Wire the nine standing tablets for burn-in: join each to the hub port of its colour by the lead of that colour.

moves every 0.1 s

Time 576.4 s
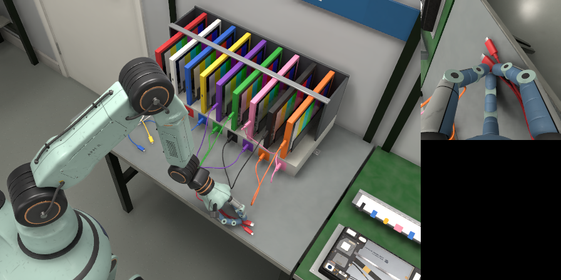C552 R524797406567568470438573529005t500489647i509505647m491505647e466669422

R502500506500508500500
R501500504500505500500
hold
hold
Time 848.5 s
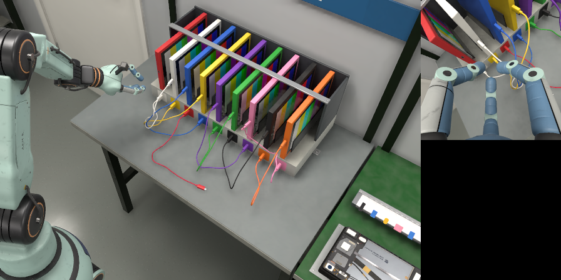C552 R443746500568560542485567427020t500482646i516509646m484509647e398642418

hold
hold
hold
hold
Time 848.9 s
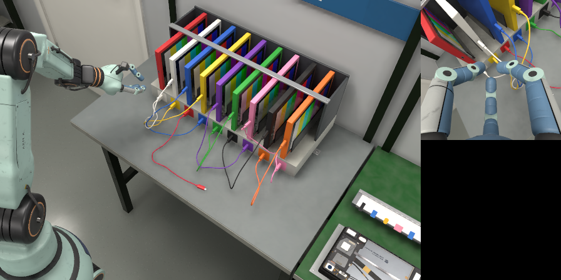C552 R443746500568560542485567427020t500482646i516509646m484509647e399642418

R501501495501503501500t500502500i498499500m502499500
R501502487502507502500t500504500i496498500m504497500
R502505480504511503500t500504500m504497500
R504509475504514503500t500504500i496498500m504497500
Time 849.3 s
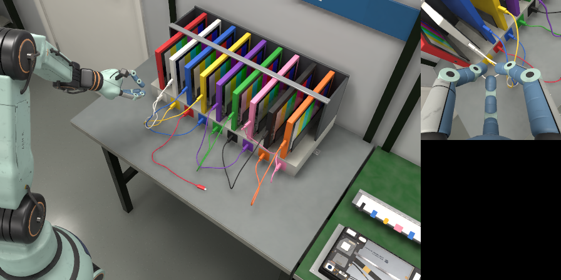C552 R444747493571560536475570433012t500486646i513507646m488507647e398641417

R507512473505517503500t500501499i499499499m502499499
R508514474505517503500t500504498i494497497m506497497
R509515474504517503500t500501500i498499499m502499499
R509516474504517503500t500504499i495497498m505497498
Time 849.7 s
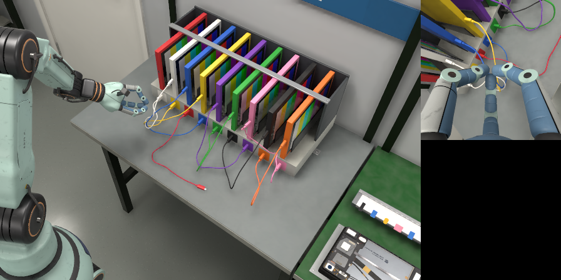C552 R448754481576562521456572447005t500489645i509505645m492505645e399642419

R510516475504517502500t500506498i493496497m507496496
R510516475504517502500t500506497i492495496m508495495
R512517476505517502500t500498501i502501501m498501501
R514517476505517502500t500499501i501501501m500500501
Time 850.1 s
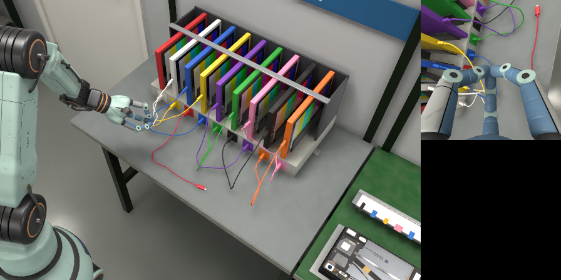C552 R453761470577563507443574465001t500490645i507504644m493503644e401645423

R516518478504517502500t500498501i502501501m498502501
R518519478505517501500t500503499i497498499m504499499
R519521479505517501500t500506497i492496496m508496496
R521521480505517501500t500507496i492495495m508495495
